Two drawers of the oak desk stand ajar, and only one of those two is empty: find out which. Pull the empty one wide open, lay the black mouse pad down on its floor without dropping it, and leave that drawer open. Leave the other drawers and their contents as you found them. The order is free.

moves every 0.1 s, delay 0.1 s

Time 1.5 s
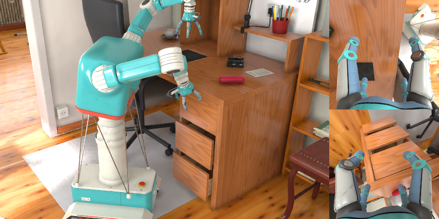C526 R535703686528585545532448579110t500438623i561500624m500561624r439500624e508619601 L538641790499600500486500401126t500573623i573500623m500427623r427500623e480610825

R503552497504508498500
R503552502503510497500
R502552506501511495500e505564506
R501552510500513494500e502564516
R501550516499515494500e499561525
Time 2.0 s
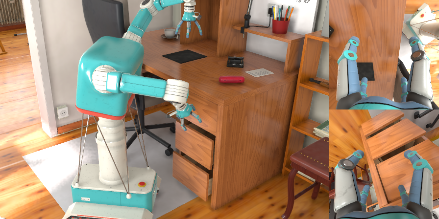C526 R537732686540581543542442570112t500437623i562500623m500562623r438500623e513652599 L538641790499600500486500401126t500573623i573500623m500427623r427500623e480610826

R500547519498516494500e496558532
R499544521498516493500e492554538
R498536519498514493500
R498524514498510495500
R498512507499505497500
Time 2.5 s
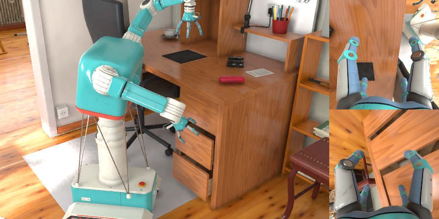C526 R537756696559577527553439559112t500437623i562500623m500562623r438500623e510681616 L538641790499600500486500401126t500573623i573500623m500427623r427500623e480610825

R499504503
hold
hold
hold
hold
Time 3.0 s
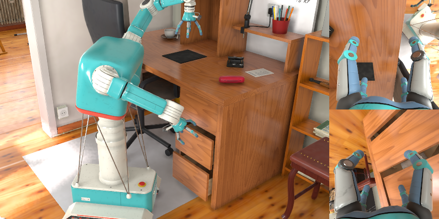C526 R537758697561576525553438558112t500437623i562500623m500562623r438500623e509685620 L538641790499600500486500401126t500573623i573500623m500427623r427500623e480610825

hold
R500497499
hold
hold
hold
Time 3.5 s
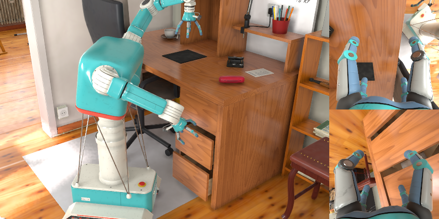C526 R537758697560576525553438558112t500437623i562500623m500562623r438500623e509685619 L538641790499600500486500401126t500573623i573500623m500427623r427500623e480610825

R499502501e492518494 L499502500e506508501
R498509502e478551485 L500510499e513525504
R498518500500501500500e467573483 L501520499500500501500e517538504
R500522499e462576488 L500524500e515541504
R501520499e461569495 L499521501e513539503
